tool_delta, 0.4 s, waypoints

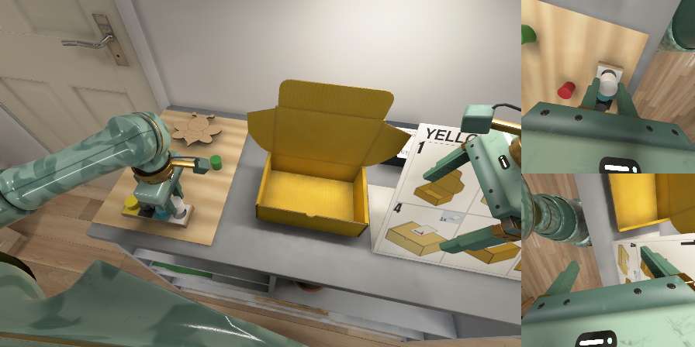R 271 327 172, -25 97 5, 19 0 98, 110. L -195 490 271, -2 100 1, -18 0 -98, 30. Base. Head 20 54. Camera 569, 0 81 58, 100 0 0

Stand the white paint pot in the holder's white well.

R500501500499500500500 L499502516500501501491 B500500500 E499500
